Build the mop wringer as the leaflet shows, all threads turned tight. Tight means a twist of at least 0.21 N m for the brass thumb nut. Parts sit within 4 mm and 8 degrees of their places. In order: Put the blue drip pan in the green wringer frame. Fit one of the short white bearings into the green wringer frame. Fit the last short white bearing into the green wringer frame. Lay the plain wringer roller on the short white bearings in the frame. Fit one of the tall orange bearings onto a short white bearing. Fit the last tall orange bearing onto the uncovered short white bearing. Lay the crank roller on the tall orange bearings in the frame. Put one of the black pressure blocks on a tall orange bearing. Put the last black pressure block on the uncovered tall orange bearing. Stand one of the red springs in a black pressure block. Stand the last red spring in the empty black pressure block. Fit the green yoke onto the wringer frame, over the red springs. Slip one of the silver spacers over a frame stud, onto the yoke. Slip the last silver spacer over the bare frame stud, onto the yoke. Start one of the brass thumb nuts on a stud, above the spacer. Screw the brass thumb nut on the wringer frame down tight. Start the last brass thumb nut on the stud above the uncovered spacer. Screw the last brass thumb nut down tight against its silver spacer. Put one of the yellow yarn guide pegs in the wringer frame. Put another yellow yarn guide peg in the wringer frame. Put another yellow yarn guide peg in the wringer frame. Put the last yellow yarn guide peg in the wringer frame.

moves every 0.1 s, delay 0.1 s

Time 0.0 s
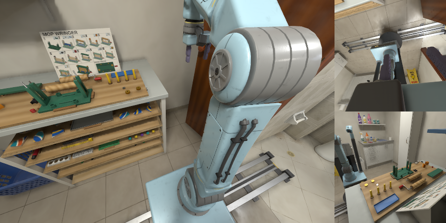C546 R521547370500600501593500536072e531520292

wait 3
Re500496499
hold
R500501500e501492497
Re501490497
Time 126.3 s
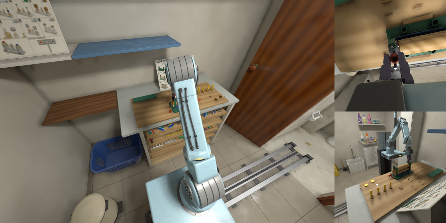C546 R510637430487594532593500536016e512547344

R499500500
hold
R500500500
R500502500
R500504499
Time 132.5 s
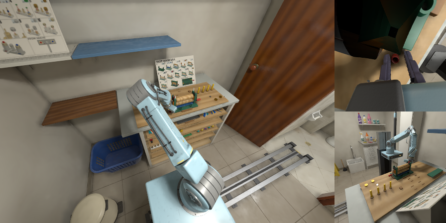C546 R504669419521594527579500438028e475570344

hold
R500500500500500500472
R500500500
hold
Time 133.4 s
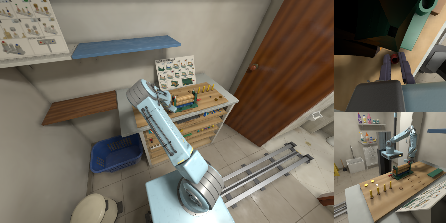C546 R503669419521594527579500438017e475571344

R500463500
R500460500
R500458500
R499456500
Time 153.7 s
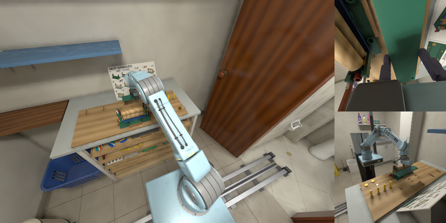C546 R439640425492598520465478591056e483567348

R484470463501499500500
R484477462
R488491471
R493501482
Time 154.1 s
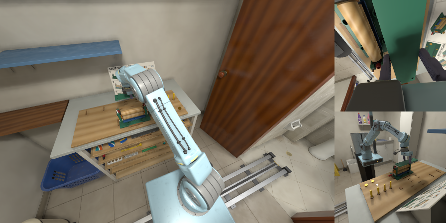C546 R433628410492597521464477590056e482555336

R497504493
R499501498
hold
hold
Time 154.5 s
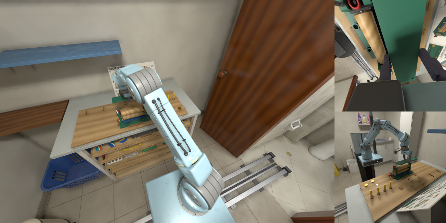C546 R431629406492598521464478591056e481553333

R504499490
R507499480
R508500474
R508503476
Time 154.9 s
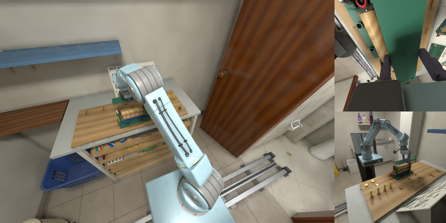C546 R432629401492598521464478591056e482550330

R507507480
R505508486
R502506493
R501501498
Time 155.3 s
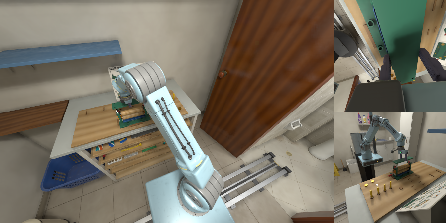C546 R435632393492597521464478591056e484545325

hold
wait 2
R500501500
R500503500
R500504500500501500500
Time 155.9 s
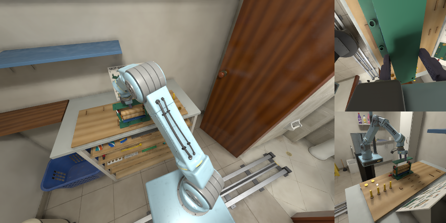C546 R435633392492598521464478591056e484545325

R500504500
R500504499
R500505499
R500505500
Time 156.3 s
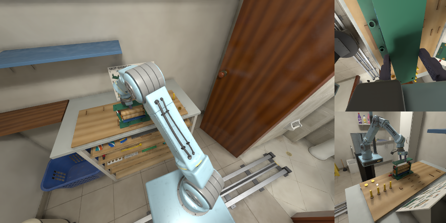C546 R436635392492598520465478591056e484546326

R500505500
R500504500
R500504500
R500504500
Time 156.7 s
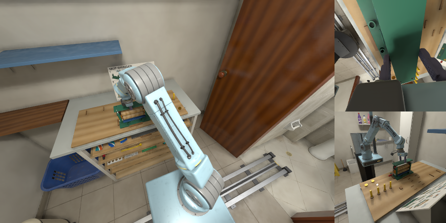C546 R435638392492598521465478591056e483547327

R500505500
R500505500
R501505500
R501504500
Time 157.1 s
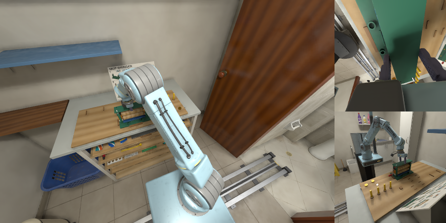C546 R435640392492598520465478591056e482548327

R500503500
hold
R500500499
hold
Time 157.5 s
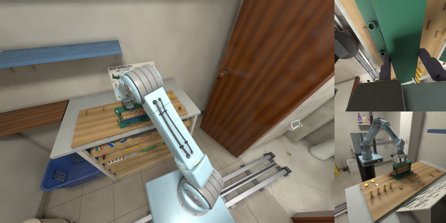C546 R435642392492598520465478591056e482549328

hold
R500500500500500500510
R500500500500500500508
hold
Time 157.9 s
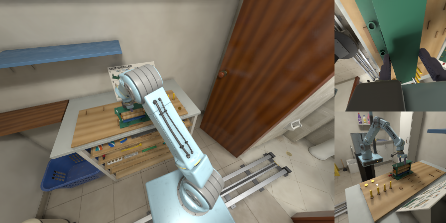C546 R435642392492598521464478591058e482549328

hold
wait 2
R501500499
R501498497
R501487496
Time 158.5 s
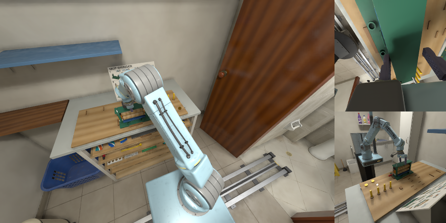C546 R436642392492598521465478591064e482548328

R502476495
R506469499e508487488
R511469505499500500464
R524479513498500499500
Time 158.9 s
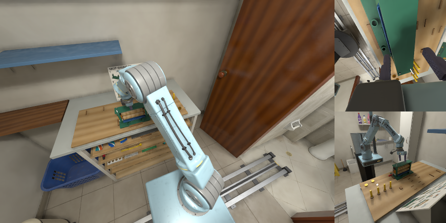C546 R437633391492597521464478591064e485544324

R538491521497500498500
R545501525496500499500
R546506525495500499500
R548510525495500498500
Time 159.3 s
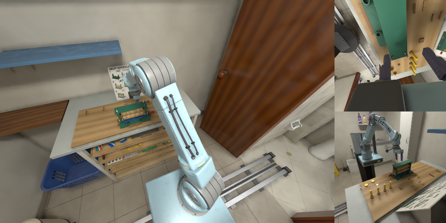C546 R451628399494598517464482592064e493542328

R547511525495500498500
R546512525495500498500
R546512525496500498500
R547512525496500499500
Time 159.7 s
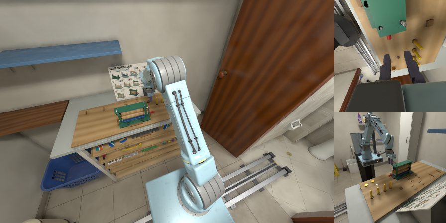C546 R471632410497599509464490593028e501545338

R546513525495500499500e516515523
R545517525495500498500e515519525
R541522523496500498500e516521525
R532529517e513521522
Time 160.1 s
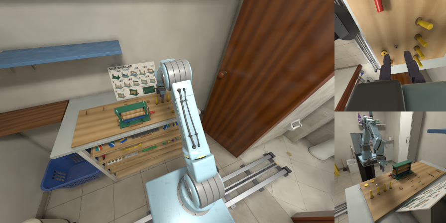C546 R491639421499600502463497593028e509552349

R521536511499500499500
R509538505
R503536501500500500500
R500529499
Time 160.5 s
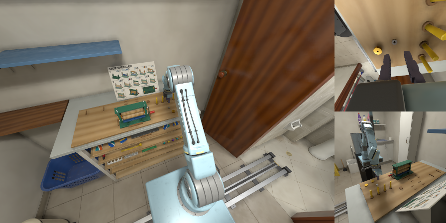C546 R502653427500600500463500593028e513561357

R499523499
R500511500
R500504500
hold
